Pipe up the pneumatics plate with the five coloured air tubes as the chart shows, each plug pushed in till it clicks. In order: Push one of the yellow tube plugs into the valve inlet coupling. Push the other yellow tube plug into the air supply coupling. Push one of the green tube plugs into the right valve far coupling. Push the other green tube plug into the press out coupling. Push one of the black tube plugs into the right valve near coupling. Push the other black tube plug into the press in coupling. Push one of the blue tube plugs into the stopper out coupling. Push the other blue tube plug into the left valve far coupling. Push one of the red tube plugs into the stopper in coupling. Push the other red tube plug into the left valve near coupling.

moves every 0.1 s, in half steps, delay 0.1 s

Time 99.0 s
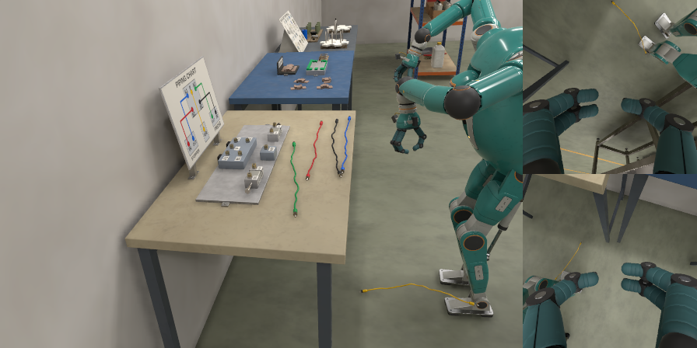C529 R655670753462592495486500599028t500477630i512522631m488522631e741582774 L621684600505598479598500520028t500523629i512478631m488478631e632616540

R493582497501500496500 L492578549500576500500
R493580497501500496500 L490576549500570500500
R492580500501500496500 L490578549500564500500
R492582500501500494500 L490578549502560500500
R491582498 L490578549502558500500
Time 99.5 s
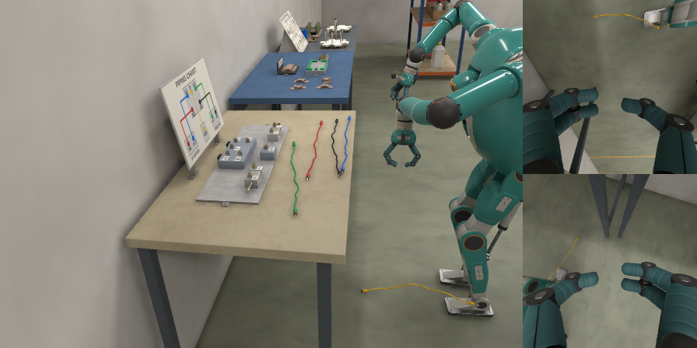C529 R653691753466594495486500599028t500477630i512522631m488522631e730590778 L618704613492598480592499461028t500523629i512478631m488478631e627626551

R491582498501500496500 L489578550500556500500
R494580499501500496500e452548505 L488578548500554500500
R494580499501500496500 L486578548500554500500e498532548
R492580500501500496500 L487578550502552500500e501532551
R492580500501500496500 L485576551502550500500e505532550
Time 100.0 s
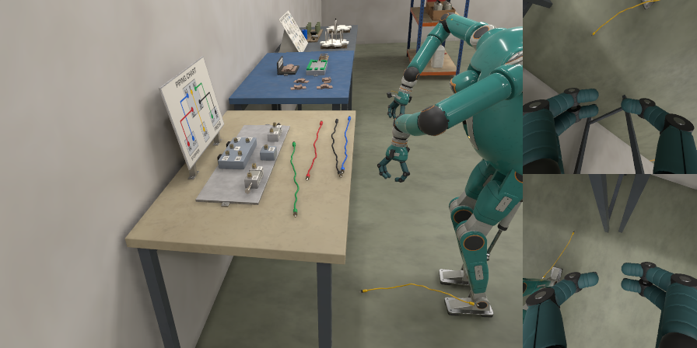C529 R651714752470595496486500599028t500477630i512522631m488522631e717604780 L614726627484598487559499420028t500523629i512478631m488478631e626637565

R494574499501500496500 L486580548500550500500e507536552
R494566499501500496500 L484578549500550502500
R496552499501500496500 L484578549502548500500
R496536499 L482578549502546500500
R498520500 L486572546500542500500
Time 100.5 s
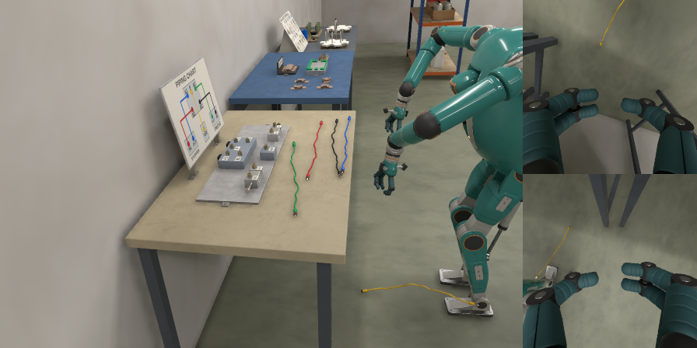C529 R649731752474597496486500599028t500477630i512522631m488522631e708618779 L610748640480598496517500401028t500523629i512478631m488478631e628647580

R498508500 L487562542500538500500
L489548531500530500500
L492534520500520500500
L496518511500512502500
L499510504
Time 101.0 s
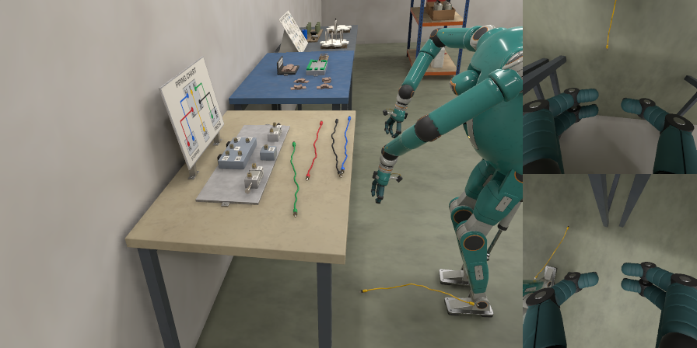C529 R649733752474597496486500599028t500477630i512522631m488522631e707620778 L607762649479598502488499401028t500523629i512478631m488478631e634656593

hold
L500500500
hold
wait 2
R502506500500500498500 L502506500500500498500
R504514499e503516503 L506516499e495516495
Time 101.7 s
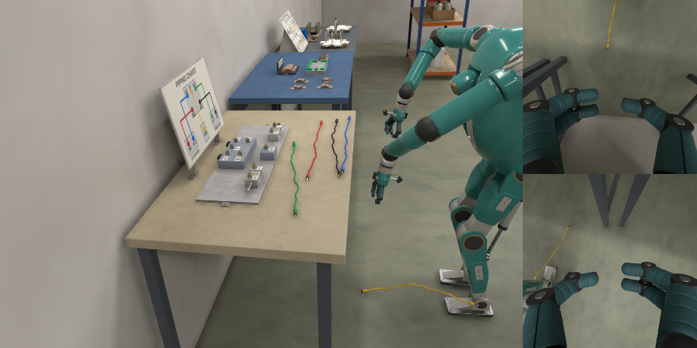C529 R649733752474597496486500599028t500477630i512522631m488522631e707620778 L607763650479598502487500401028t500523629i512478631m488478631e635656594

R504522499e508528507 L508524498e489530486
R506528499500500498500e506534509 L506530499500500498500e486540483
R500526500e504534509 L498526502e484542483
R502536498e502540510 L502536500e482550482
R500540500500500500500e502546510 L498540500e482556482
